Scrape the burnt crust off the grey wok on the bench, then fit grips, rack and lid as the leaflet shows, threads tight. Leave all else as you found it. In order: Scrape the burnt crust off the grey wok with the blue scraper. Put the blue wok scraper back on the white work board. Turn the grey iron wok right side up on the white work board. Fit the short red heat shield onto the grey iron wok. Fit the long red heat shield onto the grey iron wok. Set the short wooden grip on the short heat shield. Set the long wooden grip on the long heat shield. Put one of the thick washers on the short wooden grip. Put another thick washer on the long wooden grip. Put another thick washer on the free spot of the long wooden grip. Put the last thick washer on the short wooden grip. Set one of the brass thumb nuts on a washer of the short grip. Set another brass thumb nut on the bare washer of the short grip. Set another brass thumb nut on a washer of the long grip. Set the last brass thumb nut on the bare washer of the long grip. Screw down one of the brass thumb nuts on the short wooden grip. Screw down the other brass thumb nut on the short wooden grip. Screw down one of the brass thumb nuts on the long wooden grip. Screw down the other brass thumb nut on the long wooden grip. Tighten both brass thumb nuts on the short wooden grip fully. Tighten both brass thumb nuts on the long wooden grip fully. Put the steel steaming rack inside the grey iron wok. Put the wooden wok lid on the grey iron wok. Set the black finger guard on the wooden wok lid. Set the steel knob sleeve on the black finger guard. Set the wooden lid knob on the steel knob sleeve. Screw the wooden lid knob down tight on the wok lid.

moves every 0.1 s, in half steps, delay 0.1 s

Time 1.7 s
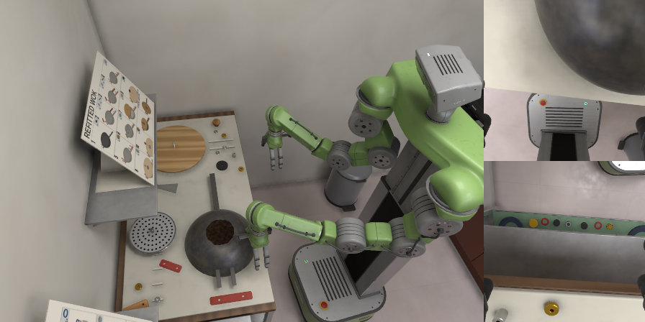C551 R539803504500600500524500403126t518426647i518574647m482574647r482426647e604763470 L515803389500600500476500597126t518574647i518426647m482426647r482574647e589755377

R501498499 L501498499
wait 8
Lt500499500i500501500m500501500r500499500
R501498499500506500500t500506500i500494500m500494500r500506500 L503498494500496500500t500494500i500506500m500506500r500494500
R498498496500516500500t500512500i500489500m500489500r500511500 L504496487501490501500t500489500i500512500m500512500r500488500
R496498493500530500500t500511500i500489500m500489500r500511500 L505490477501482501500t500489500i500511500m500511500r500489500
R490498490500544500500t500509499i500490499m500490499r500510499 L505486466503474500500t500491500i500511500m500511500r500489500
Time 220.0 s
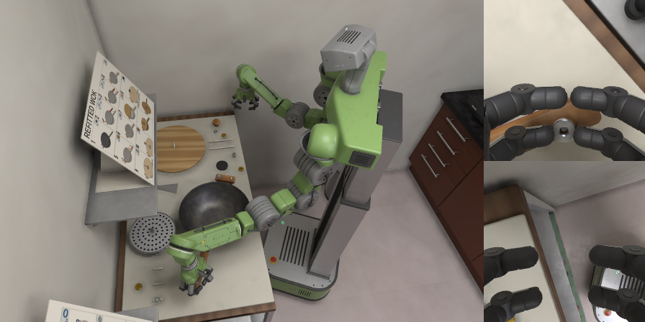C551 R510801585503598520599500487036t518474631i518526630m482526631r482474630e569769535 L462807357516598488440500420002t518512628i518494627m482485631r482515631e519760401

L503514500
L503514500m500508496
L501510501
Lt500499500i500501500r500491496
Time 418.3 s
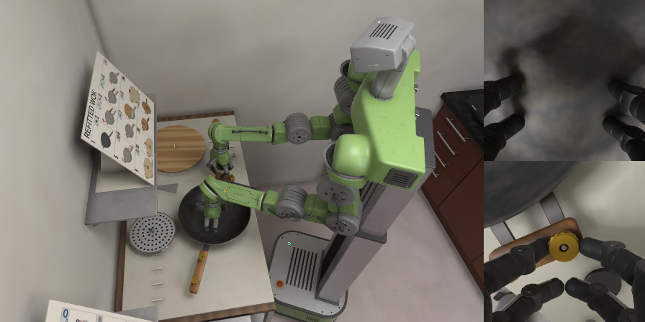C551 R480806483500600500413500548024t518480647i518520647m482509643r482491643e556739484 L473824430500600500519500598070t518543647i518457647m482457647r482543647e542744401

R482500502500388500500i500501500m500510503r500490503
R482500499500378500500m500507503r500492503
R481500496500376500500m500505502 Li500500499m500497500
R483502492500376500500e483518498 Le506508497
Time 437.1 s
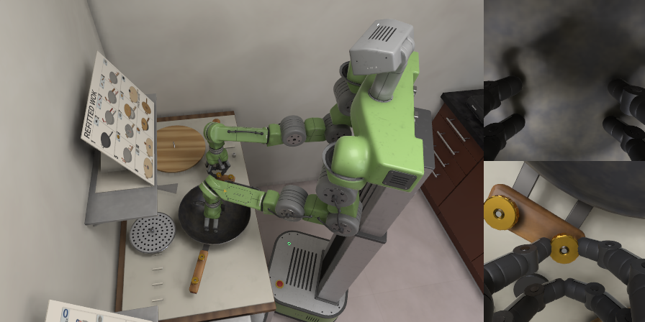C551 R476807483500600500406500465016t519484646i518517647m482505642r482495642e553742484 L473824430500600500519500598070t518543647i518457647m482457647r482543647e542744401

Rt500509497i500486495m500492496r500508496
Rt500499500i500500501m500501500r500499500
Rt500499500i500501500 Li500501500r500496500
Rt500499500i500501500m500501500r500499500
Rt500498500i500501499m500501500r500499500 Lm500500501
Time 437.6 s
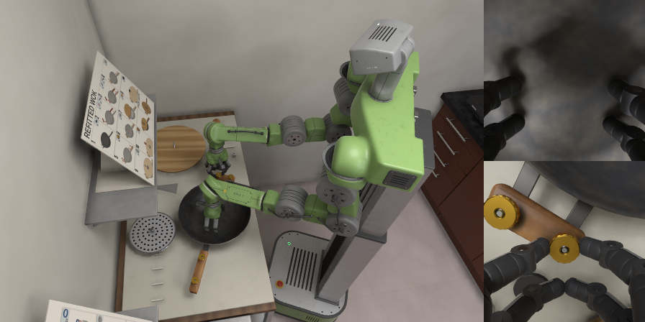C551 R476806484500600500407500464021t519482647i518519648m482507643r482493643e553742484 L473824430500600500519500598070t518543647i518457647m482457647r482543646e542744401

Rt500495499i500504499m500506500r500494500 Lm500501500r500496501
Rt500493500i500507499m500513502r500487502
Rt500495500i500506499m500514503r500486503
Ri500503500m500511503r500489503 Lm500501501
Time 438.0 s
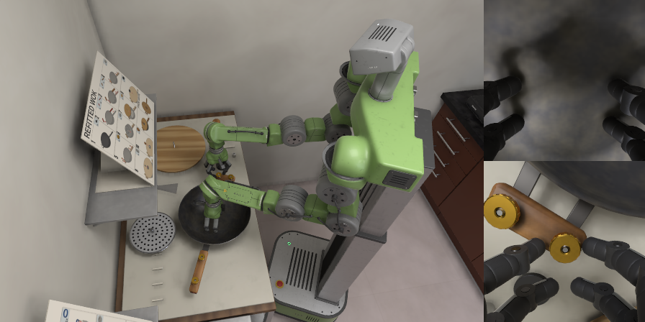C551 R476807484500600500407500464033t519476646i518525647m482518644r482482644e553742484 L473824430499600500519500598071t518543647i518457646m482456646r482543646e542744401

L508524494
R499494499t499500500i500499500m500504501r500497501 L508518494
R499486499 L508510494r500496502
R500474500 L508488497m500501501
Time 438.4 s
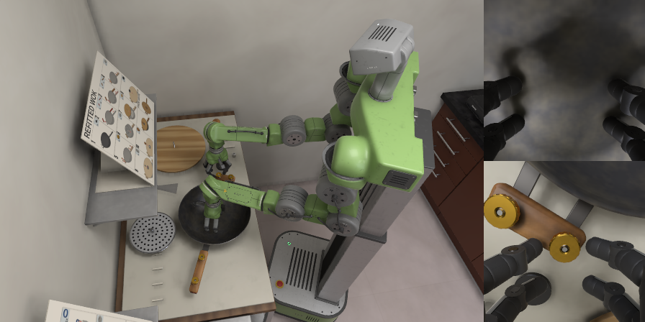C551 R476806484500600499407500464034t518475647i518525647m482524646r482476646e553742484 L473824430500600500519500598070t518543647i518458646m482457646r482543647e542744401

R503466500r500499500 L508460497
R504466498 L504430498i500499500r500499500
R504476498 L504414498r500502499
R504488501 L504412501m500499500r500503499
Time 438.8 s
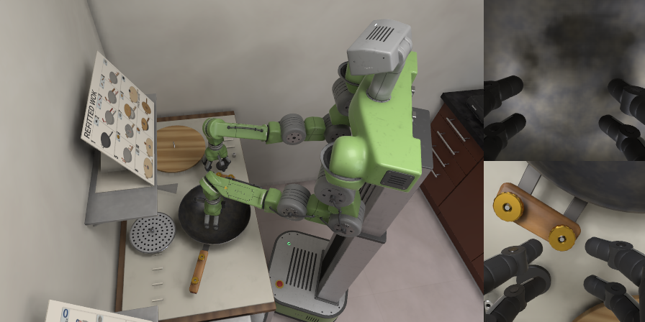C551 R476800483500600500407500464034t518475647i518525647m482525646r482475646e553740484 L474815430500600500519500598070t518543647i518458646m482458647r482540648e544741400

R501496501 L501416501
L500436500
L500458500
L501480499
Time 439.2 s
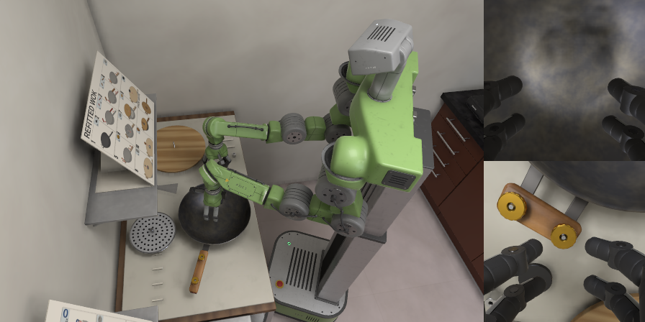C551 R476799484500600500407500464034t518475647i518525647m482525646r482475646e553739484 L474799430499600500519500598070t518543647i518457646m482457647r482543647e546740400

hold
L503498500
R503498500
hold
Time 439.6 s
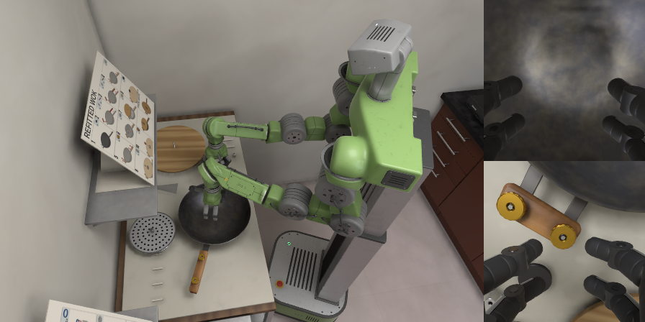C551 R476799483500600500407500464034t518475647i518525647m482525646r482475646e553739484 L474798430500600500519500598070t518543647i518457646m482457647r482543647e545739400

hold
R503500500
Le492536503
L503500500
Le492536503
Le492536503
hold
R504498496500496500500t500495500i500505500m500506500r500494500 L501500496500498500500t500495500i500505500m500505500r500495500
R504498487500490500500t500489500i500511500m500511500r500489500 L500500486500494500500t500489500i500511500m500510500r500490500
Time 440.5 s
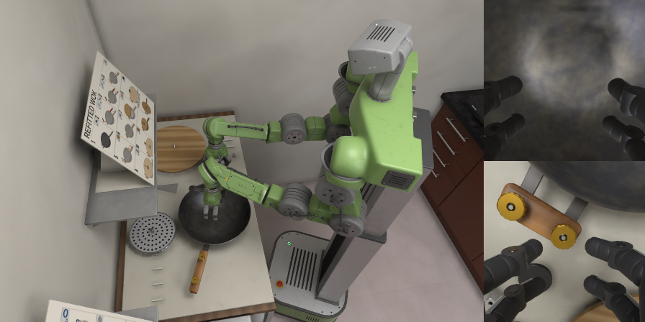C551 R476799483500600500407500464036t518474647i518526647m482526646r482474646e553739484 L474798430500600500518500598068t518542647i518458646m482458647r482542647e545739400

R503494470500480500500t500485500i500515500m500516500r500485500 L498500470500488500500t500488500i500512500m500512500r500488500
R501490449500466500500t500487500i500513500m500513500r500487500 L496500449500482500500t500488500i500512500m500512500r500488500
R499488428500452500500 L492498427500474500500t500497499i500503499m500504499r500496499
R499490411500440500500i500504500 L490500408500466500500t500493498i500510498m500511497r500490497
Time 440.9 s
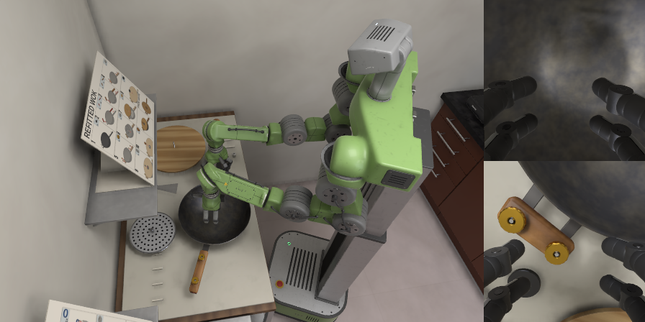C551 R476798474501600500417500444067t518458647i518541647m482541646r482459646e553739480 L472798420500600500506500600042t518528647i518471646m482471647r482529647e546740397

R500500404499434501500 L488500398500462500500t500497500i500504500m500504500r500496500
R500520404499434501500 L488500396500460500500t500497500i500504500m500505500r500495500
R500542409500436500500 L487500397499462501500t500501501i500499501m500499501r500501501
R500564415500440500500 L487500403497464500500t500497499i500504499m500504499r500496499
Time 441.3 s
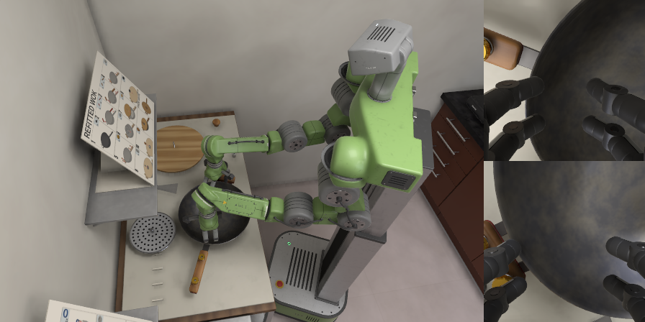C551 R476800457500600500446500416070t518457647i518542647m482542646r482458646e551739475 L470799402500600501482499598034t518525646i518476646m482476646r482524646e547741393

R500576421499444501500 L490502417497468500500t500500501i500500501m500499501r500501501
R500578426499448501500 L494502434499474499500
R501570438499456501500 L497502456500482500500t500501501i500498501
R501558452499466501500 L499502477499492501500m500499500r500501500
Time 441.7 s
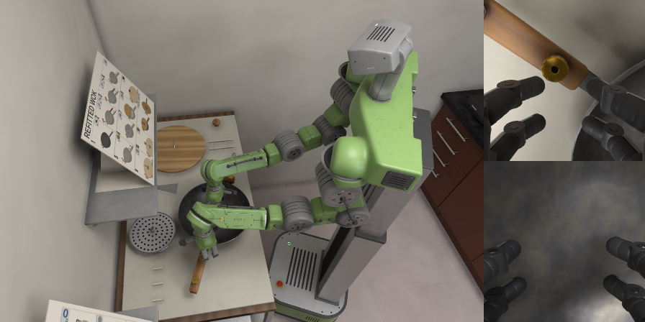C551 R475817439501600501486501401070t518457647i518542647m482543646r482458646e547745465 L468799385501600501461499592034t518525647i518475647m482475647r482525647e545741389

R503542470499478501500
R502526486
R503516497 L503498503
R501508501499500501500
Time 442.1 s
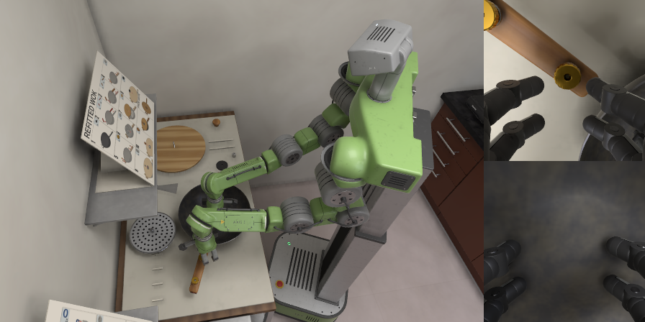C551 R475823435501600500496500400070t518457647i518542647m482543646r482458646e546746463 L468800383500600500460500592034t518525647i518475647m482475647r482525647e545741389

hold
hold
R503500503
R503506503
R503512503
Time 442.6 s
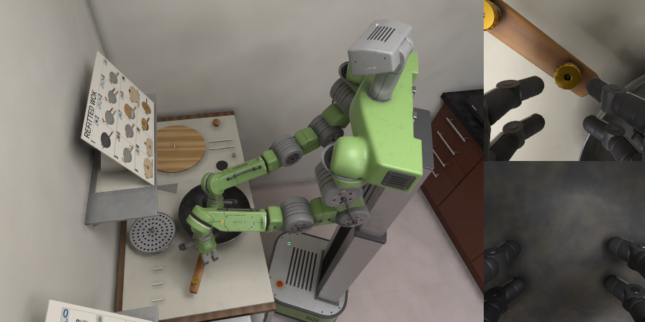C551 R475824435500600500496500400070t518457647i518543647m482542646r482457646e546747463 L468800383500600500460500592034t518525647i518475647m482475647r482525647e545741389

R503516503
R503520503500500500500i500501500
R503522503r500500501
R506524503
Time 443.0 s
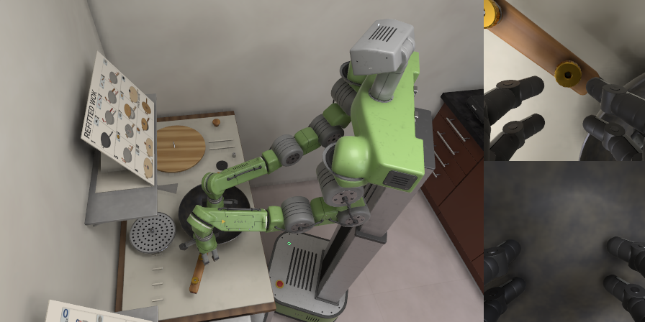C551 R475824434499600500497500400070t518457646i518543646m482542646r482457646e545747463 L468800383500600500460500592034t518525647i518475647m482475647r482525647e545741389

Rm500501501
Rt500501500i500500501r500500502
hold
hold
Ri500500501 L497506503
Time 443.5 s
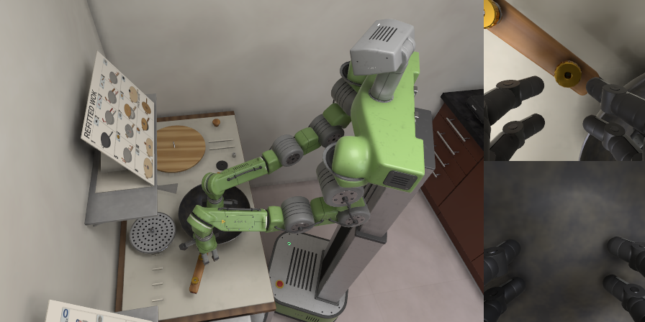C551 R475824434499600500496500400070t518457646i518543646m482542647r482456646e545747463 L468800383500600500460500592034t518525647i518475647m482475647r482525647e545741389

Rm500502500 L496514504
Rr500501501 L496522504
L494524503
Ri500501502m500503501r500501502 L496522502
